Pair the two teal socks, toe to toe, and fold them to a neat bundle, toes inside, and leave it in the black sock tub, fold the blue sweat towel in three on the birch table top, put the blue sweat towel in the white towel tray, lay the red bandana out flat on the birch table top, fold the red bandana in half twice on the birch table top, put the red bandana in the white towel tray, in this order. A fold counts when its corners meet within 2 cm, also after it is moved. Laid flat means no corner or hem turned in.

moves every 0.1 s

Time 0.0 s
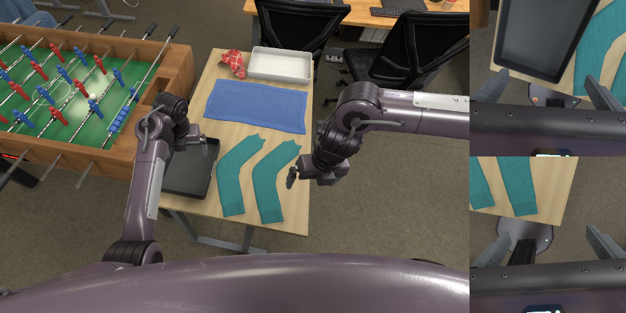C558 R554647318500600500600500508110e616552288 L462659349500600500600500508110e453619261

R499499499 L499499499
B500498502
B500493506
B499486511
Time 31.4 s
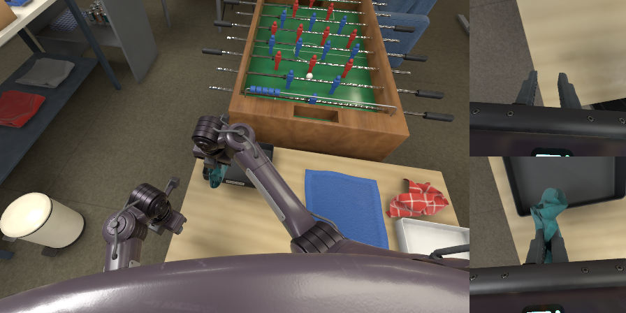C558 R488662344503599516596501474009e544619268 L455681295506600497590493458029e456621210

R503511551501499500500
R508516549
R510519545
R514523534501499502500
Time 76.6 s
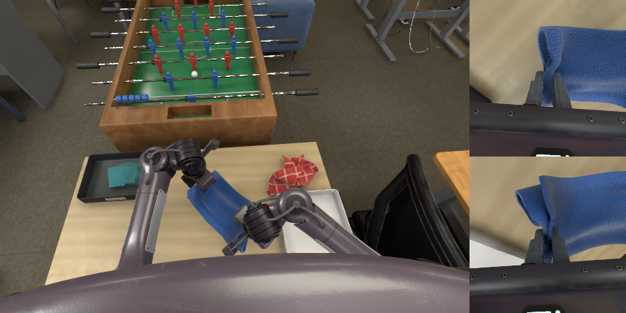C558 R511674293493598520431480569011e587619243 L476674330505600508570502428011e453623248

R495496496502509501500e503499502 L505496508502509501500
hold
hold
hold
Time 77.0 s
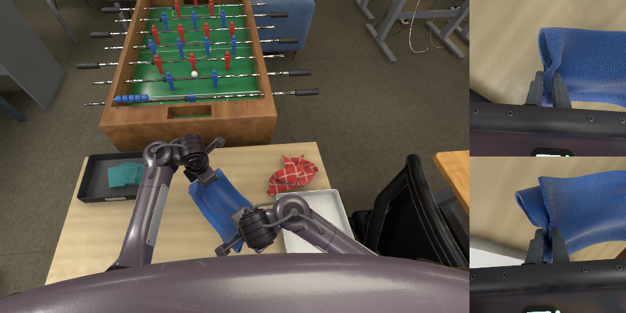C558 R510673292493597522436479574011e588619244 L477673332504599509564504423011e452623250

hold
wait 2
B500499494
B499495482
B498491468
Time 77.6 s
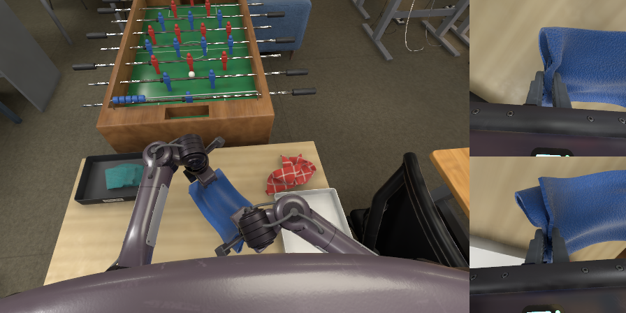C558 R510673292493597522436479574011e589619244 L477673332505599509564504423011e453623250

R502500498500501501500 B496487456
L503499499500500501500 B495484446
B495481437
R501500499 B495480431
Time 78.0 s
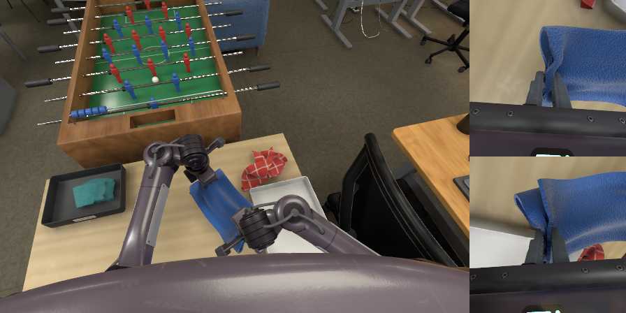C558 R510673292493597522437478574011e589618245 L477673332504600509564504423011e452623250

B494479428
B494479427
B494480428
B494481432
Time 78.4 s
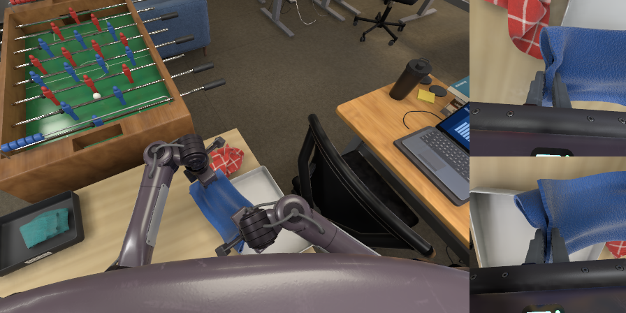C558 R510673292492597522437478574010e588618244 L477673332504600509564505423011e451623249

B495482439
B496485449
B497488460
B498492471
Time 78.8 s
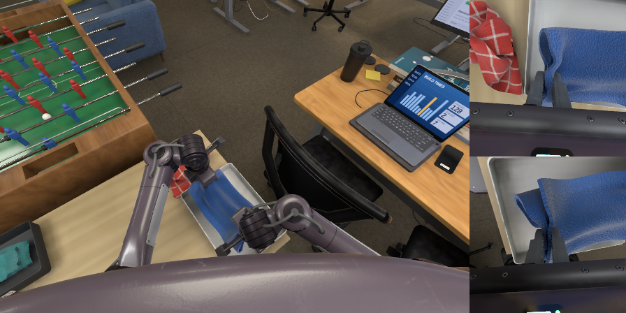C558 R509673292492597522437478574010e588618245 L476673332504600509564505423011e451623250

B499496485
hold
hold
hold
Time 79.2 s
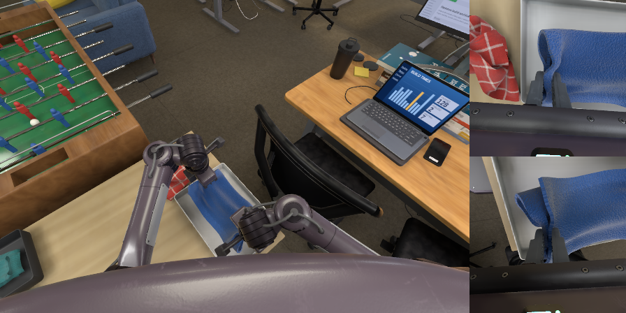C558 R510673293493597522437478574010e588618245 L477673332504600509564505423011e451623250

hold
hold
hold
hold
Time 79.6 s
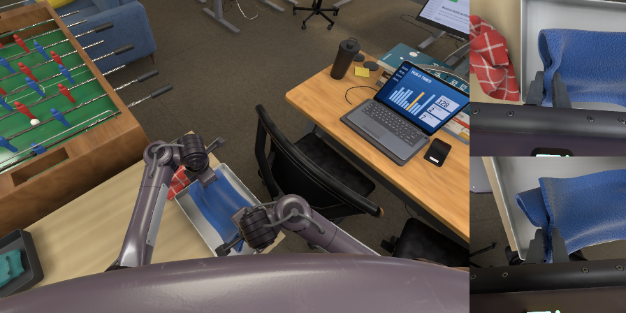C558 R510673292493597522437478574010e589618245 L477673332504600509564505423011e451623250

hold
hold
hold
R500508499499500500500 L500508499498500499500
R500518499498500501500 L501518498495500499500
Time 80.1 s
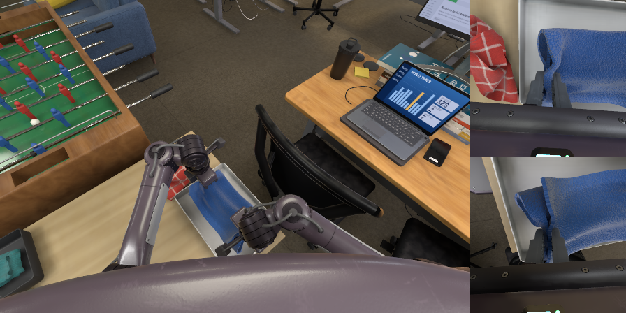C558 R510676293492597521437479574010e589618247 L477676332505600507564502423011e451623251

R500530500496501501500 L502530498492500498500
R501539500495501502500 L503538499490501496500
R501539498496500502500 L501538499490501496500
R503533496498499502516 L499533500492500497515
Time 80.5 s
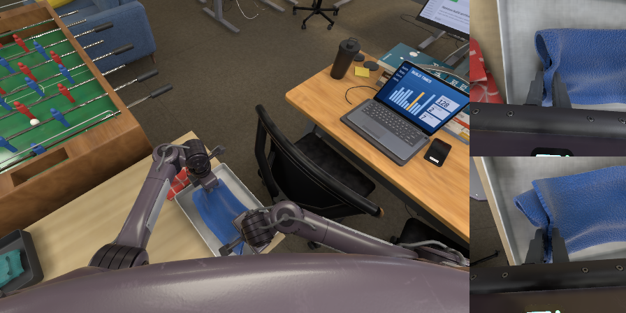C558 R510692292490598515437482576010e594614256 L478692332509599492563488423011e447620258

R503527495499499502500 L497526501494500497500
R503520495500500502500 L497519501495500498500
R501511496 L498510501
R501504498 L499503500499500499500
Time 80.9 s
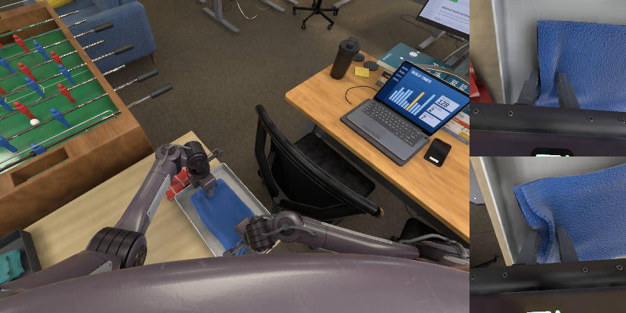C558 R511699291488598515437481576026e596612259 L477699333512598486563481424026e445617265

R500499498499500500500 L499498500
R501494497 L499494501501500501500
R502485496498500498500 L498485502503500502500
R503476495498500497504 L497476503505500503504
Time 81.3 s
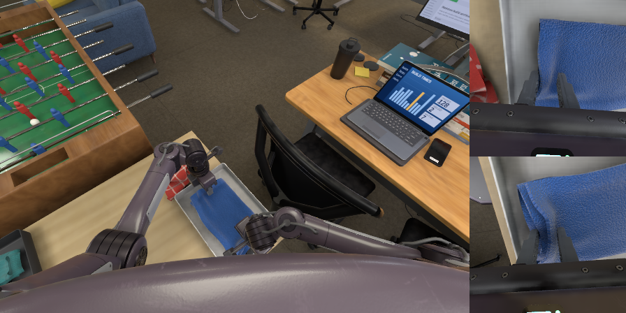C558 R512695290490599513437484576026e596613257 L476695334510599488563484424026e446618265

R502467495500501497500 L496467503509500504500
R502463495502501496500 L497462502511500504500
R502469497502500497500 L498468500510499503500
R501478499502500498500 L499478500508499503500
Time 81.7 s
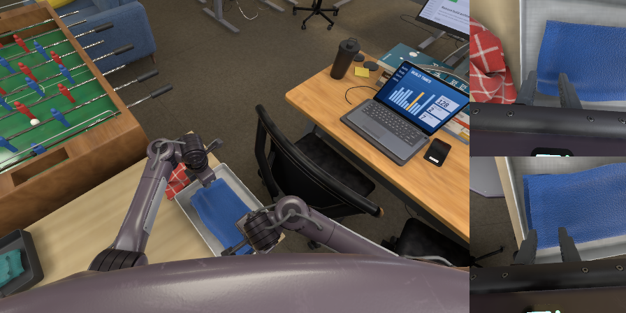C558 R513681289493599515437484576030e592616250 L475681335505600503564499423030e447621257

R501489500 L499488500504500502500
R500497500
R500500500500500499500
hold
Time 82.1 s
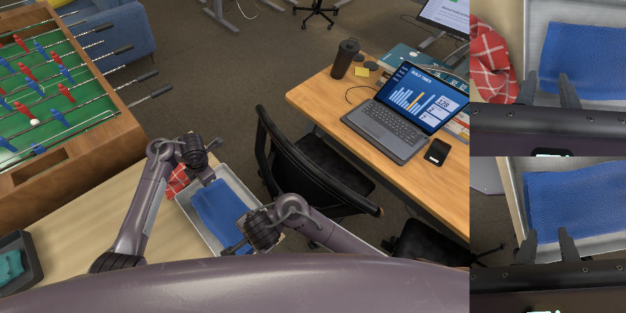C558 R513679289495599515437485576030e590618247 L475679335503600505564502423030e447621255

R499499498
hold
hold
hold
B500500501
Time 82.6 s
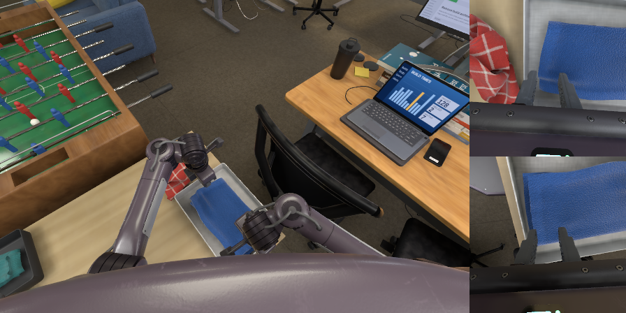C558 R513679289495599515437485576030e589618246 L475679335503600505564502423030e447621255

B500503507
R500500499 B500507519
B500512533
B500516545
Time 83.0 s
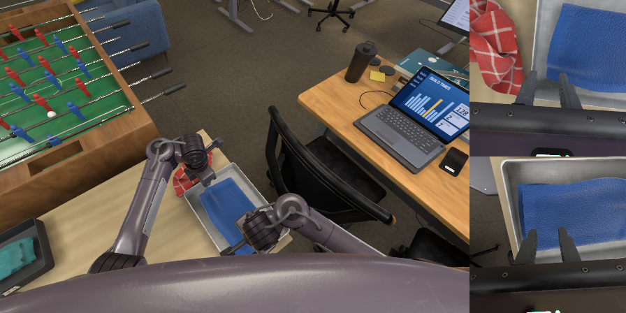C558 R513679289494599515437485576030e589618245 L474679335503600505564502423030e447621256

B500520555
B500523564
B499526569
B499527572
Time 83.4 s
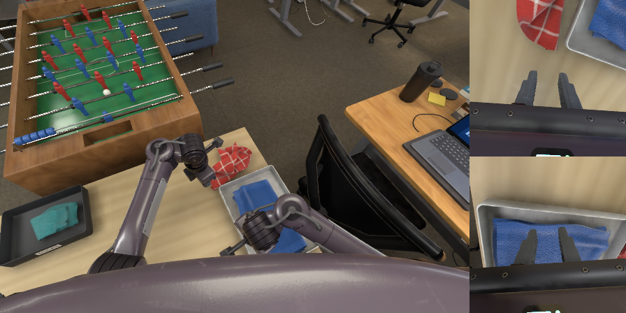C558 R513679289495599515437485576030e591618244 L475679335503600505564502423030e449621256

B499526573
B499525571
B499524567
B500521559
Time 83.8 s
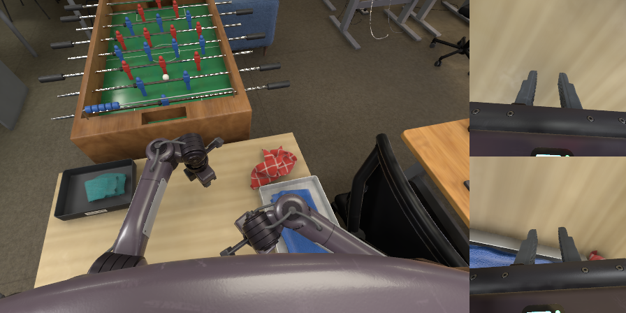C558 R514679289495599515437485576030e592618244 L475679335504600505564501423030e450621256

B500517549
B500514538
B500509526
B500504513
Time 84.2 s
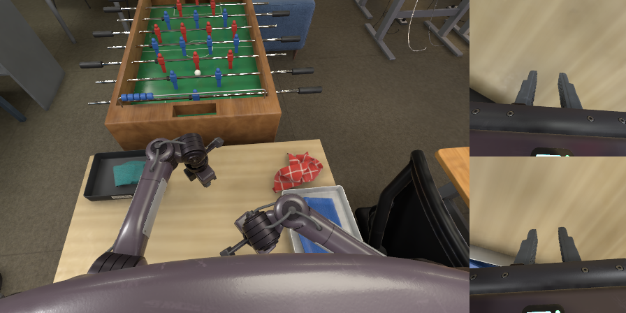C558 R514679289495599516437485576030e591618246 L476679335504600505564501423030e448622255

hold
hold
hold
hold
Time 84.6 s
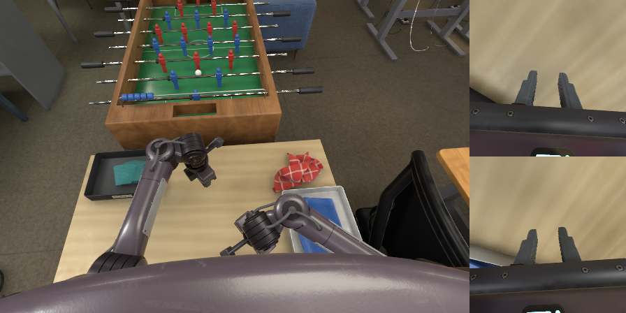C558 R513679289495599515437485576030e589618246 L475679335503600505564502423030e446621255

hold
hold
hold
hold
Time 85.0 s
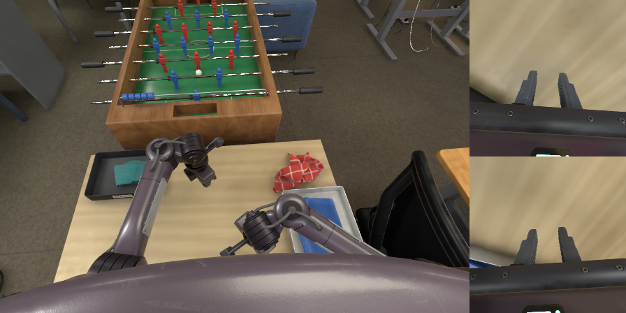C558 R513679289495599515437485576030e589618246 L475679335503600505564502423030e447621255

R507498507500502500514
R516495516500504500500
R526493528500507501500e490505480
R535492539501510501500e479508471
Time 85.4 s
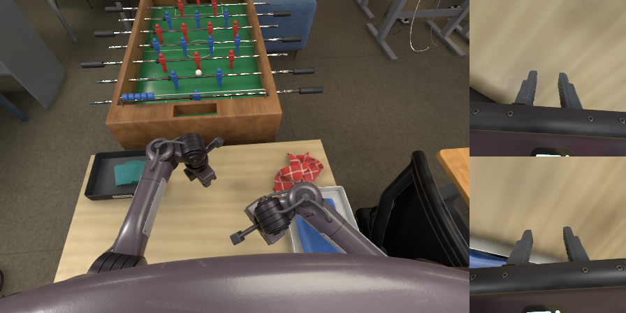C558 R522677299495599516443484581044e587619242 L475679335503600505564502423030e447621255

R541493544501511501500e467511473
R543494545501511501500e458511484
R543495545501511501500e455510497
R543495546501512501500e459508509
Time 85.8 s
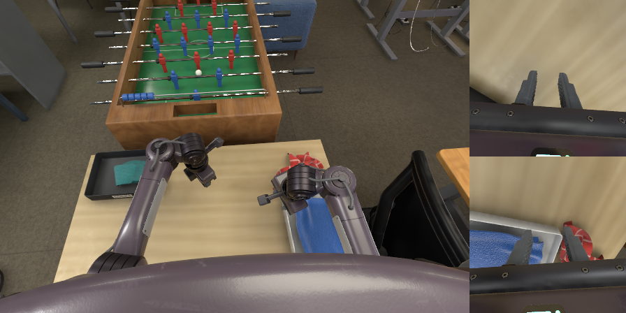C558 R541675319495598518458482589044e570624234 L475679335503600505564502423030e447621255

R543495547501512501500e469505521
R543494547501512500500e483502531
R543494547501511500500
R543494547501511501500
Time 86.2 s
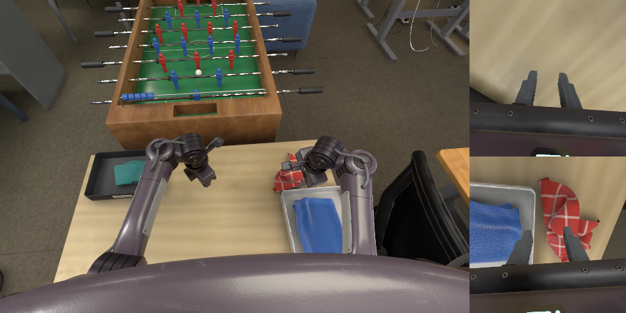C558 R560673340497598518475481595044e560625246 L475679335503600505564502423030e447621255

R543493547502511501500
R540492545502511501500
R533493537501509501500
R524494526501507501500
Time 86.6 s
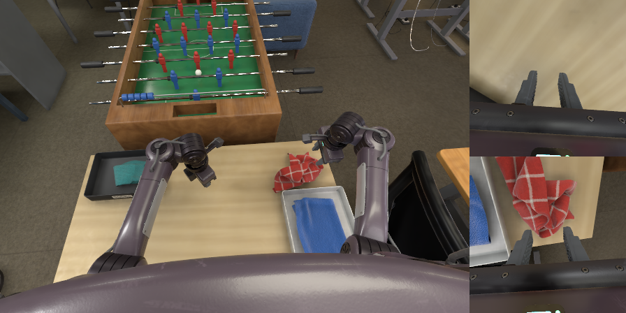C558 R575671357497598520489480597044e567621263 L475679335503600505564502423030e447621254

R512496513
R503497503501501499500
hold
hold
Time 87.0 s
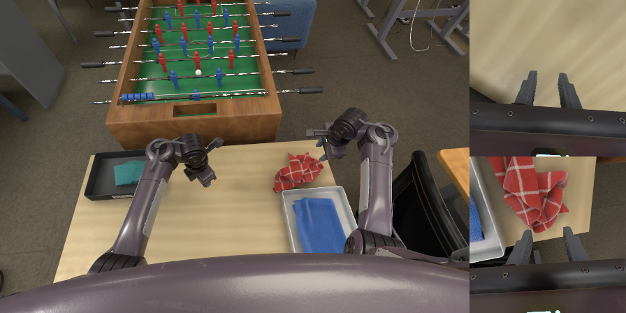C558 R578671360498598521491479597044e570620266 L475679335503600505564502423030e447622255

hold
hold
R496501495500495499486
R493503489499489498500
R489506481498481496500
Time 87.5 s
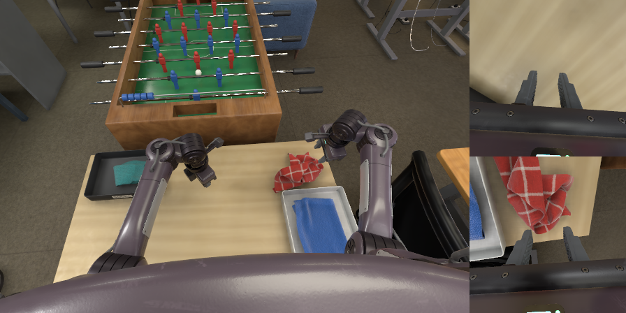C558 R576672357498598520483480597044e570620264 L475679335503600505564502423030e447622254

R486507476497474495500
R484507473496471495500e494504490
R484506473496470495500e485505488
R483506472496470495500e481506485
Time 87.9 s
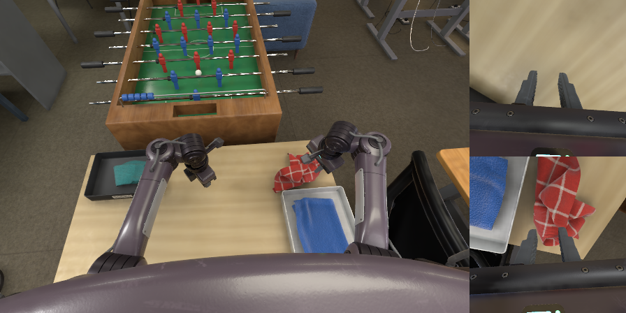C558 R570675347499599514443488581030e567622259 L475679335503600505564502423030e447622255

R483506472496470496500e481506484
R484506472496470497500e482504484
R484506473496470497500e484503483
R484507473496470497500e487503482
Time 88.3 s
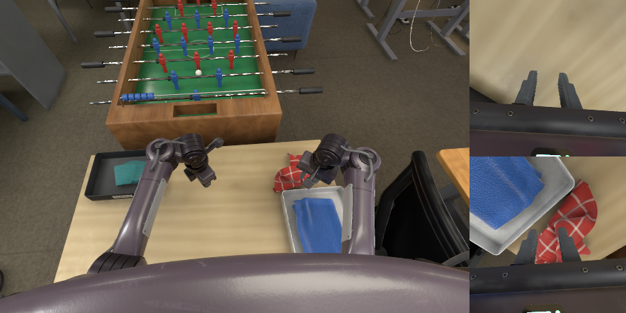C558 R563679335499600508412496548030e558624250 L475679335503600505564502423030e447622255

R484509472496470498500e492502481
R484516473496470499500e505501482
R485523475496472499500e518501483
R489522480497478499500
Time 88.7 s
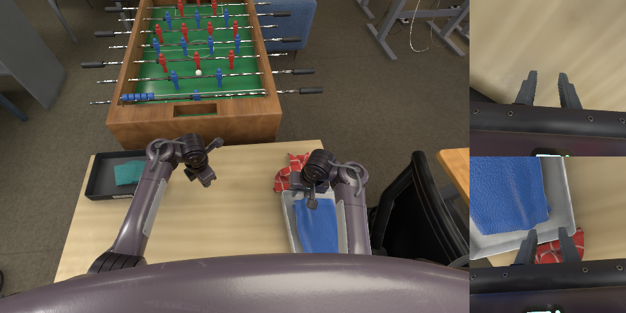C558 R557686324500600501400500505030e560625242 L475679335503600505564502423030e447621255

R493517486499486500500
R497509493500493501500
R499503497
R499499500500500500500
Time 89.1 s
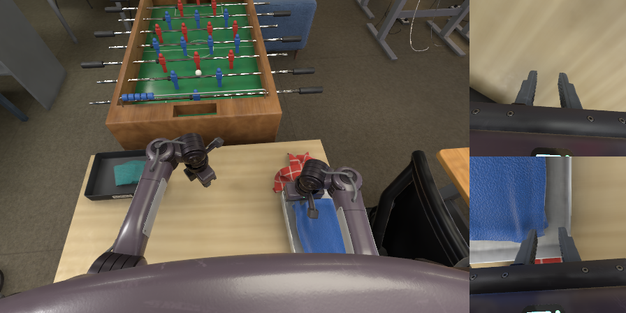C558 R555691320500600500400500491030e566625240 L475679335503600505564502423030e447621255

hold
hold
hold
hold
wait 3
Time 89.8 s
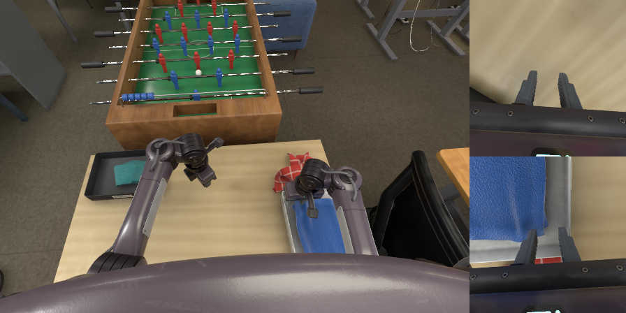C558 R555690320500600500400500491030e566625240 L475679335503600505564502423030e447621255

R499502499500500500485
R499505499500500500470
R499510499
R498514500
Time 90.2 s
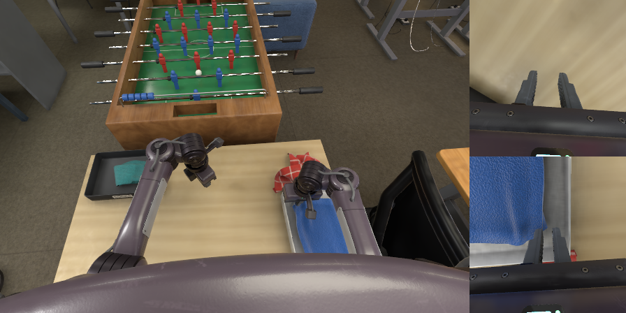C558 R554694320500600500400500491006e570624240 L475679335503600505564502423030e447621255

R499515500
R499515499
R498514499
R499512499
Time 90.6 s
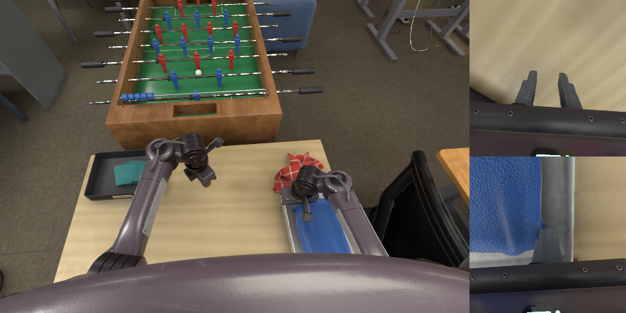C558 R554701320500600500400500491000e576623242 L475679335503600505564502423030e447621255

R500507499
R499503499
hold
hold
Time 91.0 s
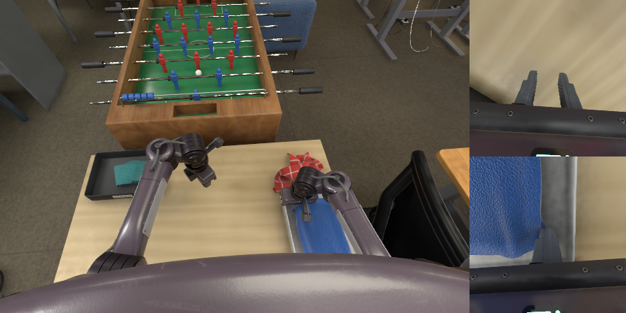C558 R554702321500600500400500491000e577622243 L475679335503600505564502423030e447621255

R499499499
R499496499
R499493499
R498492499
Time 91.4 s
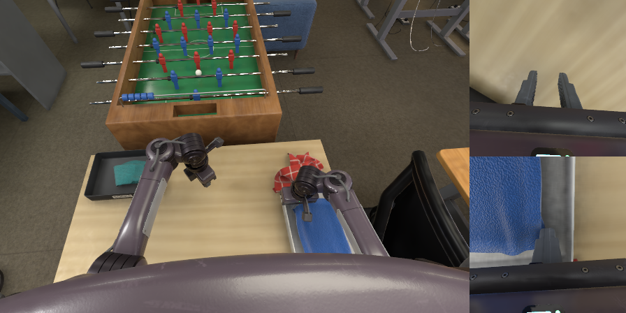C558 R554700320500600500400500491000e576623242 L475679335503600505564502423030e447621255

R498496500
R498502500
R498507500
R499508500
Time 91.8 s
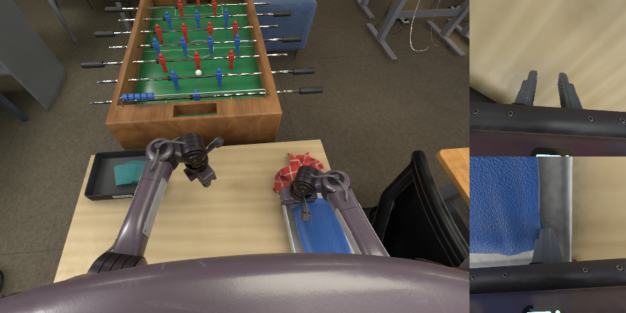C558 R553702321500600500400500491000e577623243 L475679335503600505564502423030e447622255

R499505499
hold
R499502498
hold
hold
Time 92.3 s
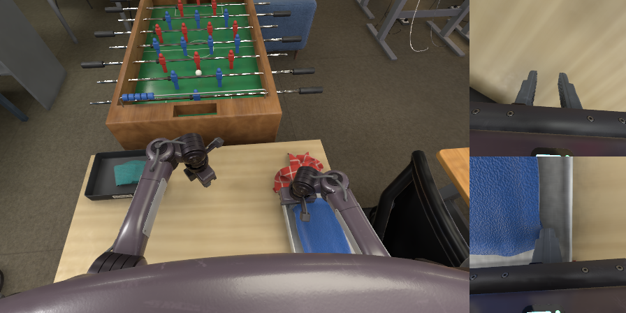C558 R553702321500600500400500491000e577622244 L475679335503600505564502423030e447621255

R500498498
R500494498500500500514
R500489498
R499483498500500500526e485504496
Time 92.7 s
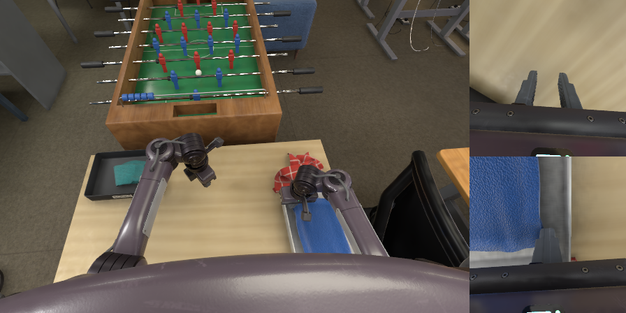C558 R553699320500600500400500491000e576623242 L475679335503600505564502423030e447621255

R499483497
R500486496
R500490496
R500494497
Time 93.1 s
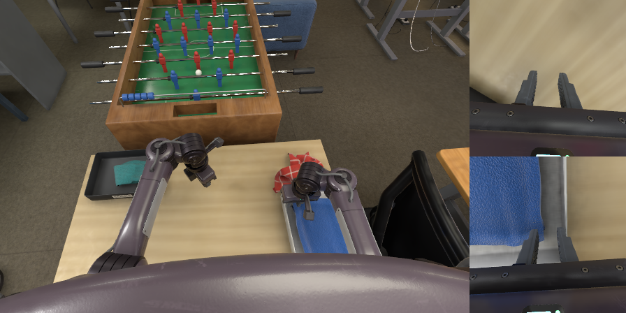C558 R553693319500600500400500491026e570624240 L475679335503600505564502423030e447622255

R500496498
hold
hold
hold
R500503500
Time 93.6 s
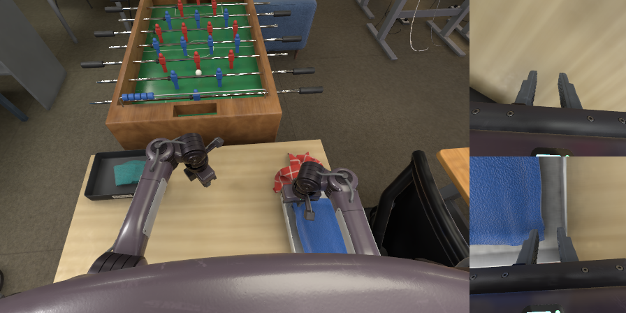C558 R553693319500600500400500491026e569624240 L475679335503600505564502423030e447621255

R500507500
R500512500
R500516500
R500514500
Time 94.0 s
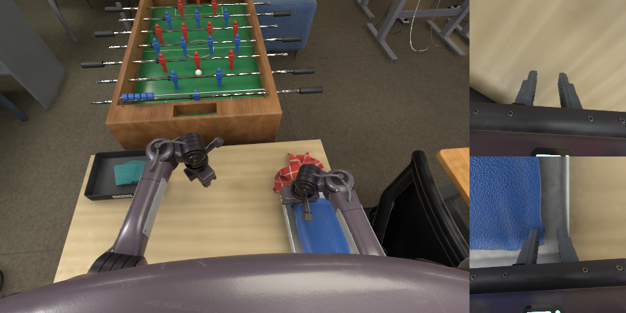C558 R553698320500600500400500491026e575623241 L475679335503600505564502423030e447622255

R500509499
R500504498
R501501496
R502501492
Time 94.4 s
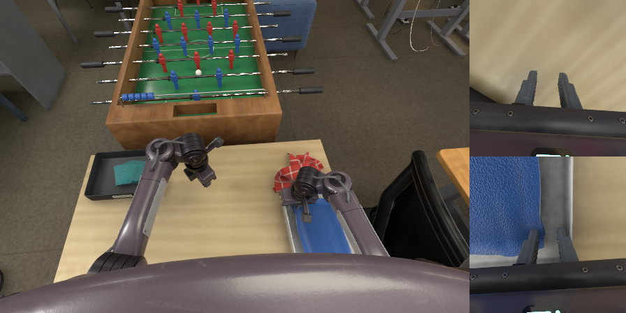C558 R554700319500600500400500491026e577623242 L475679335503600505564502423030e447622255

R503501490
R503500491
R502499494
R501497496
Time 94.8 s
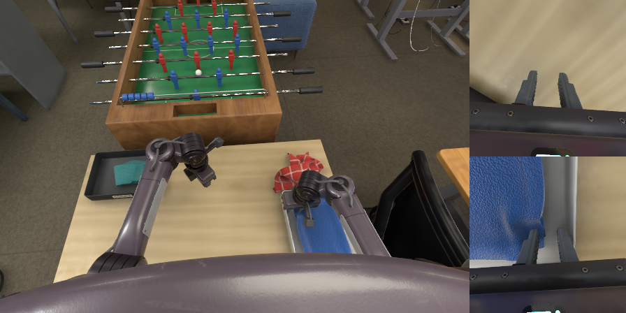C558 R555700316500600500400500491026e578622239 L475679335503600505564502423030e447622255

R500493498
R500488499
R500484500
R499485499
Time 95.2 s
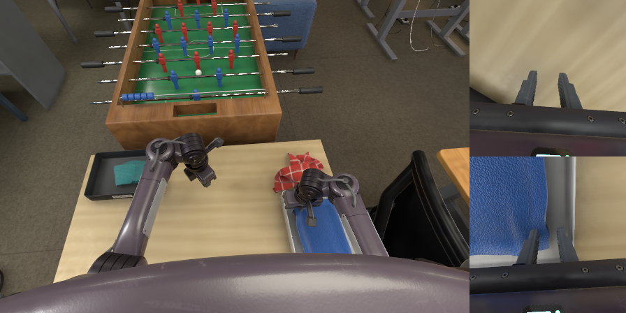C558 R555696316500600500400500491026e575623238 L475679335503600505564502423030e447621255

R499490499
R500495499
hold
hold
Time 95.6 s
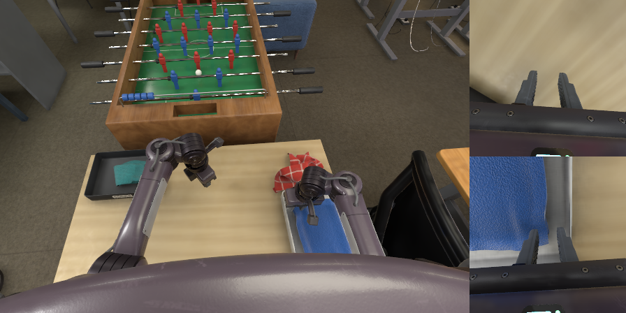C558 R555693316500600500400500491026e572624238 L475679335503600505564502423030e447621255

hold
R500501504
R500504509500500499500
R501507515500500497500
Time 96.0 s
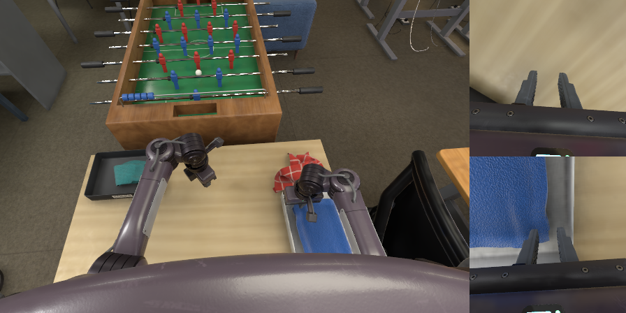C558 R555695319501600500400501491026e573623240 L475679335503600505564502423030e447621255

R501510519501500496500e510497520
R502513516
R501515509500500499500
R500514503500500499500
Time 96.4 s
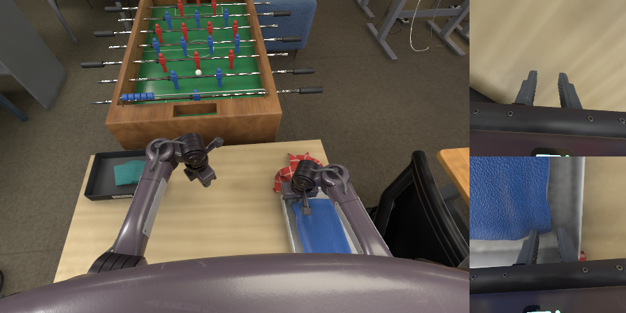C558 R556701325505600500400505491026e577622247 L475679335503600505564502423030e447621255

R500511500
R500507499
R500505498501500500496
R501503498
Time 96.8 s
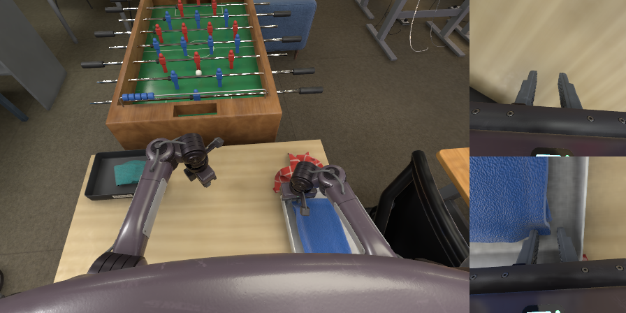C558 R556703326506600501401506491026e580622249 L475679335503600505564502423030e447622255

R502503498500500501492
R503504498
R502504498499500501492
R504504498
